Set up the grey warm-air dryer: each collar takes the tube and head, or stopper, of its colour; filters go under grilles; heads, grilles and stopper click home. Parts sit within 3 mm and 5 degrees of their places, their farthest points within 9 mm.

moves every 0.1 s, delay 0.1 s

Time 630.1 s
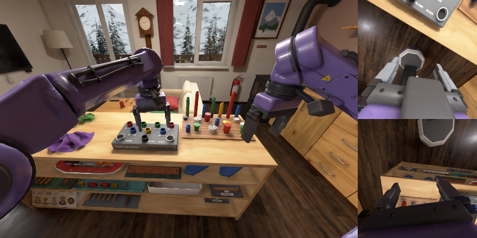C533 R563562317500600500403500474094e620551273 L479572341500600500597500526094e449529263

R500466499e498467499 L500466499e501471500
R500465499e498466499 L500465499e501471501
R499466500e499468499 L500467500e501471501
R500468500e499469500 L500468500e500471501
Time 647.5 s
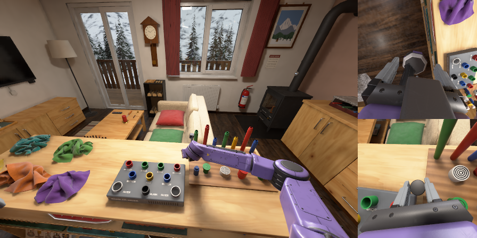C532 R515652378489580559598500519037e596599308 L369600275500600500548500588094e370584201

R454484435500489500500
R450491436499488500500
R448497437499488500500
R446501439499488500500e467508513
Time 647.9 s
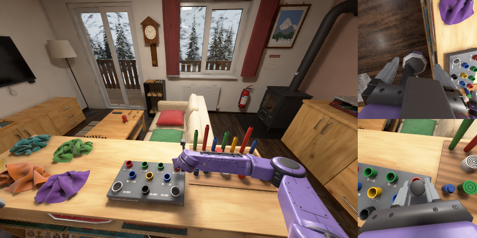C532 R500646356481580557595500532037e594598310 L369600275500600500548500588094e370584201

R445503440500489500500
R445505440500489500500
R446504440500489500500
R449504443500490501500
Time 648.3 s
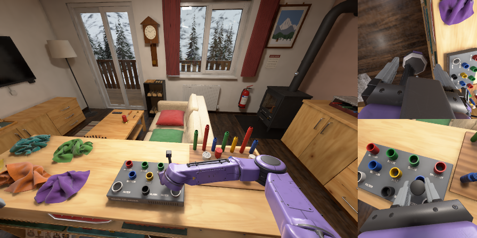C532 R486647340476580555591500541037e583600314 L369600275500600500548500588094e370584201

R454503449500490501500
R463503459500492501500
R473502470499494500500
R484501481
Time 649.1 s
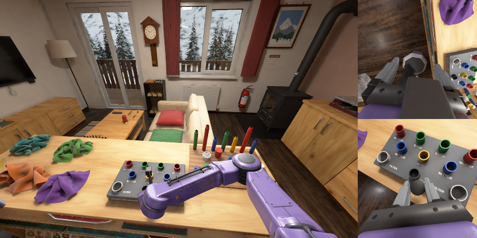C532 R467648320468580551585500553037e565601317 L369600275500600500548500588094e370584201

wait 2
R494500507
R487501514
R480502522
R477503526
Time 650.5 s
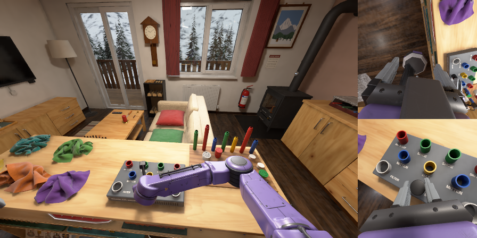C532 R458653330468580551585500553037e558604316 L369600275500600500548500588094e370584201

R501519501499500499500
R501519501498500499500
R501514501
R501511501
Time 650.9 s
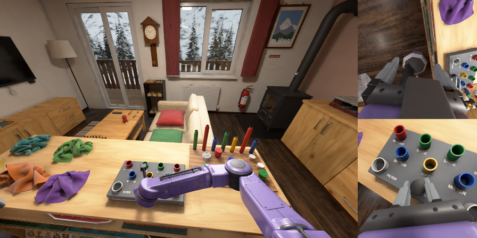C532 R458657330468580551585500553037e558607315 L369600275500600500548500588094e370584201

R500505500499500500500
R500500500500500500500
R500499500
hold
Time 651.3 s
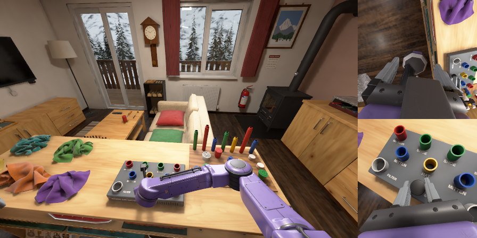C532 R458657330468580551585500553037e558607315 L369600275500600500548500588094e370584202

hold
R500499500
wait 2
R500504500
R501509500499500499500
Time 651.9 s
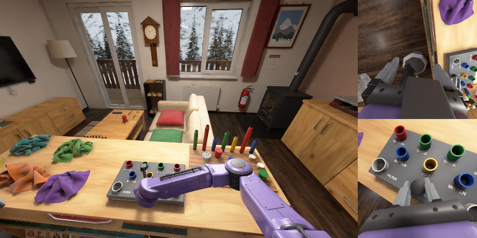C532 R458657330468580551585500553037e559607315 L369600275500600500548500588094e370584201

R501515501498501498500
R502518501497501498500
R502515501
R501511501498500499500
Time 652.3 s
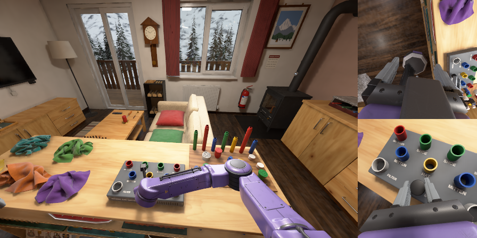C532 R458657331468580551585500553037e558607316 L369600276500600500548500588094e370584202

R501505500499500499500
R500500500500500500500
R500498500
hold
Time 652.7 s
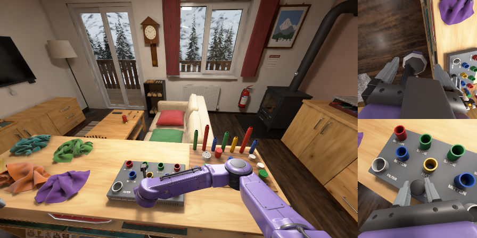C532 R458657330468580551585500553037e558607315 L369600275500600500548500588094e370584201

hold
hold
hold
hold
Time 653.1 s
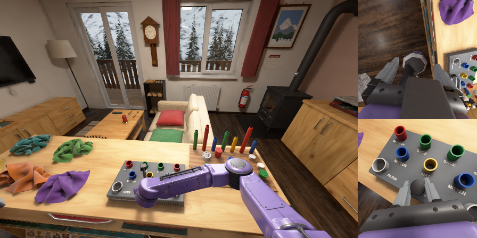C532 R458656330468580551585500553037e558606315 L369600275500600500548500588094e370584201

R500500500500500500510
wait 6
R500499500
R500498500
R500497500
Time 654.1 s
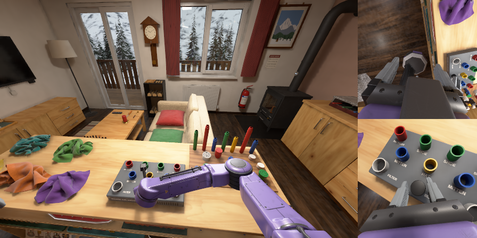C532 R458656330468580551585500553047e558606315 L369600275500600500548500588094e370584201

hold
hold
hold
hold
R500500500500500500460
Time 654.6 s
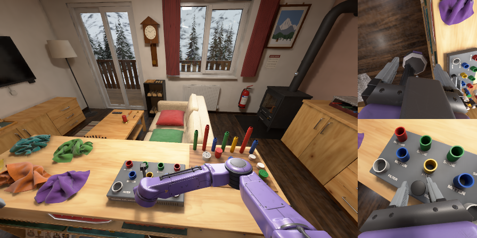C532 R458656330468580551585500553047e558606315 L369600275500600500548500588094e370584201

R500500500500500500460
R500500500500500500463
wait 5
R501503500
R501507500499500500500
R502512500498500499500
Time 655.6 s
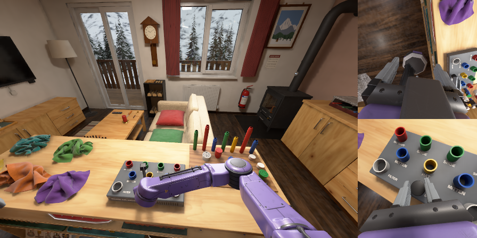C532 R458656330468580551585500553037e558606315 L369600275500600500548500588094e370584201

R502517500
R503517500497501498500
R502513500498501499500
R501508499498501499500
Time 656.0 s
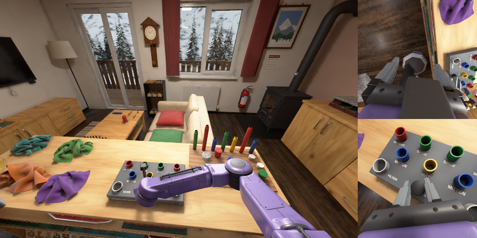C532 R458656331468580551585500553037e558606316 L369600276500600500548500588094e370584202

R501503499499500500500
R501500499
hold
hold
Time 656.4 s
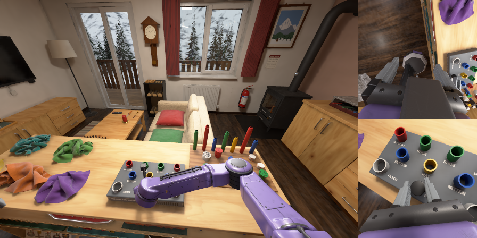C532 R458656330468580551585500553037e559606315 L369600275500600500548500588094e370584201

R500500499500500500500
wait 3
R501500499500500500527
hold
hold
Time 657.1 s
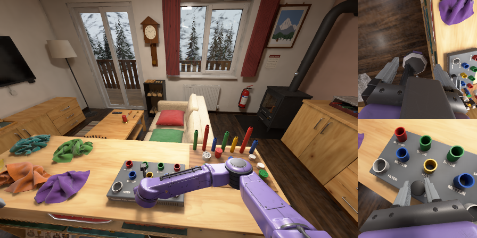C532 R458656330468580551585500553037e559606315 L369600275500600500548500588094e370584201

hold
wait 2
R501495498
R503487495
R509481494500501500500e508492503
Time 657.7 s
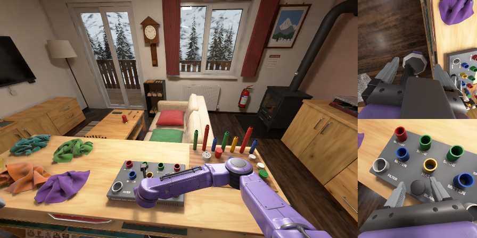C532 R458656329468580551585500553064e559606315 L369600275500600500548500588094e370584201

R519479496500503500500e515491503
R534483500500506500500
R551487506500510500500
R565492512500512500500
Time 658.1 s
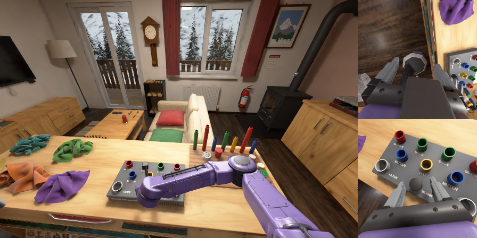C532 R462651328468580552585500552064e562603316 L369600275500600500548500588094e371584201

R574496516500514500500
R579500517500515500500
R581502518499515500500e567493479
R581503518499515499500e567494474
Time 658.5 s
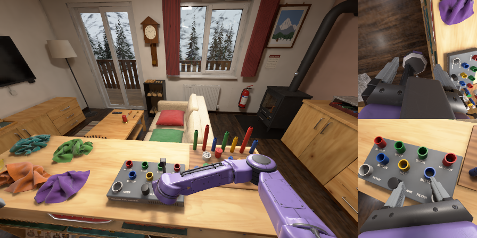C532 R483648332475579556592501540064e579600315 L369600275500600500548500588094e370584201

R581503518499515499500
R581503518500515499500
R582504518500516499500
R582504518500515499500
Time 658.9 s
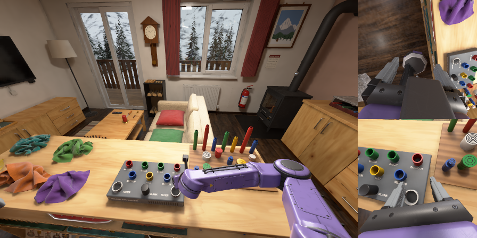C532 R507649338484580558597501525064e599598306 L369600275500600500548500588094e370584201

R581504518500515499500
R581503517500515500500
R581503517500515500500
R581503516500515500500
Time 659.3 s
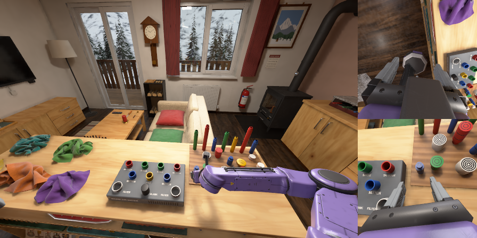C532 R531650343494580560599500510064e616593293 L369600275500600500548500588094e370584201

R581503516500515499500
R581503516500515499500
R581502516500515499500
R581502516500515500500
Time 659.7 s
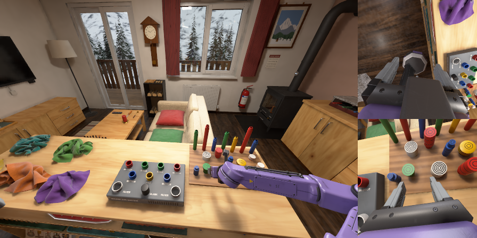C532 R555651348503580560600500494064e626587278 L369600275500600500548500588094e370584201

R581502515500515500500
R578504514500515500500e509486467
R573505513500513500500e505487474
R562506511500511500500
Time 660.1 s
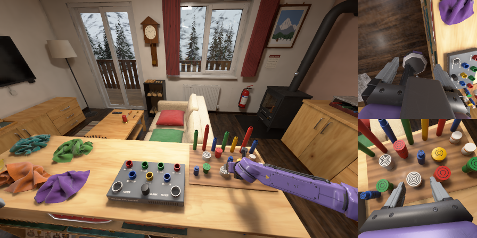C532 R580652353512580559598500479064e631583266 L369600275500600500548500588094e370584201

R548505508500509500500
R533504506
R519502503500504499500
hold
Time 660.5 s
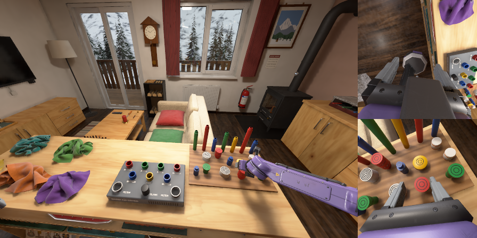C532 R596654356518580557595501469064e632581261 L369601275500600500548500588094e370585201

hold
hold
hold
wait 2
R499507500
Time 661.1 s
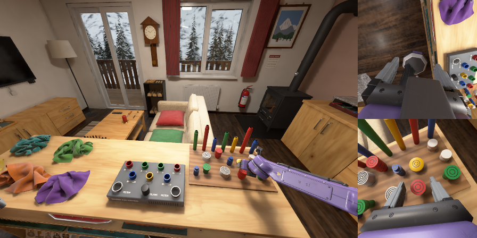C532 R599655357520580557595500467064e632581260 L369601275500600500548500588094e370585201

R499515501
R500525501
R500530502
R500529502501499500500
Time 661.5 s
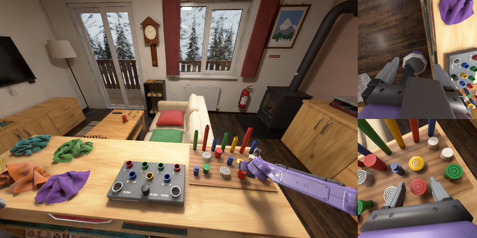C532 R598658357520580557595500467064e632582262 L369601275500600500548500588094e370585201

R500525501
R500516500
R500509500500500500500
R500503500
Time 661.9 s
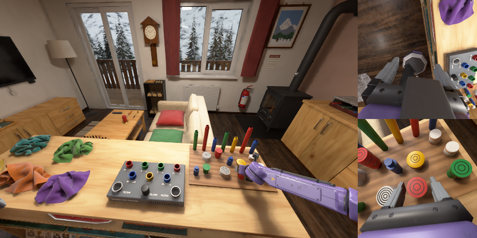C532 R598666357519580557595500468064e631583265 L369601275500600500548500588094e370585201

hold
hold
hold
R500500500500500500460
R500500500500500500460
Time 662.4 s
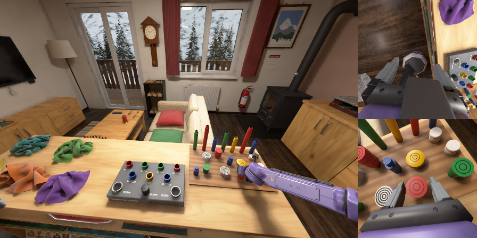C532 R598667357519580557595500468064e631584265 L369601275500600500548500588094e370585201

R500500500500500500460
R500500500500500500490
R500494500500500500490
R500485501500500500490
R503471506
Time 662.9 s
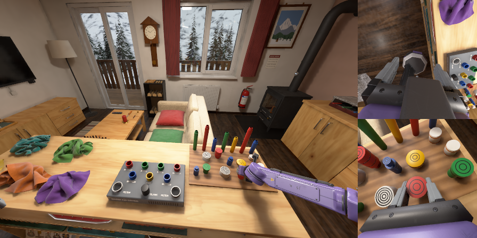C532 R598667357519580557595500468044e631583265 L369601275500600500548500588094e370585201

R506457514500498500500
R511446523500497500500
R514439532500496500500
R517437537500496500500
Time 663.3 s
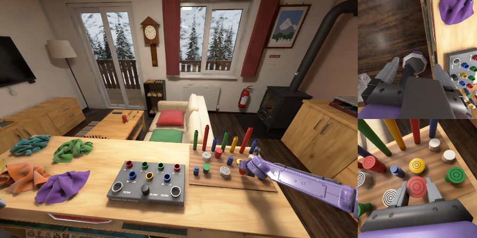C532 R600656361519580557595500469044e632582263 L369601275500600500548500588094e370585201

R518435539500496500500
R518435539501495500500
R518435540501495500500
R518435540501495500500
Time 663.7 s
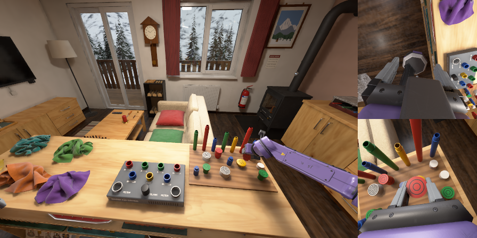C532 R605637372516580558596500473044e631582264 L369601275500600500548500588094e370585201

R518435540500496500500
R517438538500496500500
R516442535500496500500e488500532
R514451530e489500529
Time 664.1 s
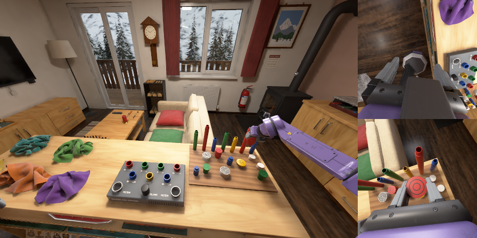C532 R610618384513580559598500478044e629582272 L369601275500600500548500588094e370585201

R511462523501497500500e490501524
R507474516
hold
hold
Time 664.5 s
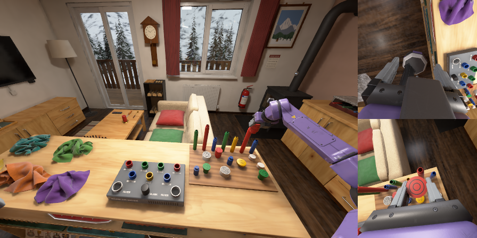C532 R614605391511580559598500481044e625581280 L369600275500600500548500588094e370584201

R501498501500500500500
R500499500
hold
hold
hold
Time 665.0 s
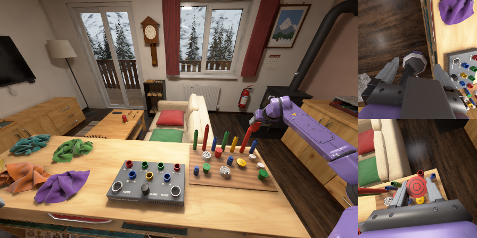C532 R615602393511580559598500482044e625581281 L369600275500600500548500588094e370584201

R504500509
R508501518
R512502529
R513504535
R513506533
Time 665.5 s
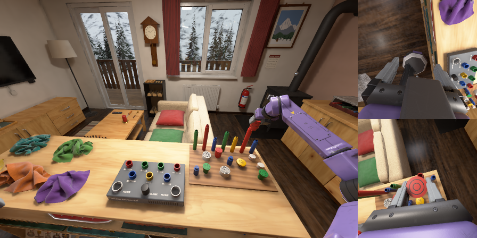C532 R616602397511580559598500482044e623581285 L369600275500600500548500588094e370584201

R510508527
R507509516
R504510508
R502510503
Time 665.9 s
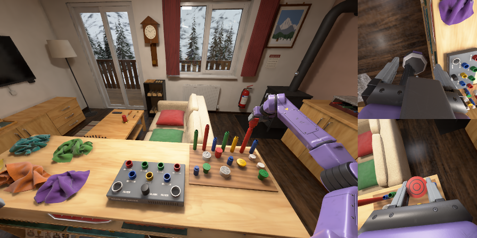C533 R619604405511580559598500482044e618581292 L369600275500600500548500588094e370584201

R501511501
R500513501
R501515501499500500500
R501517502498500500500e498507503 Le501500500
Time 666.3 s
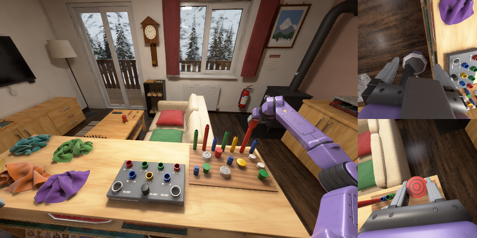C532 R620608407511580559598500481044e617582292 L369600275500600500548500588094e370584201

R502519502
R503523503497500500500
R503526504496500501500
R504526505
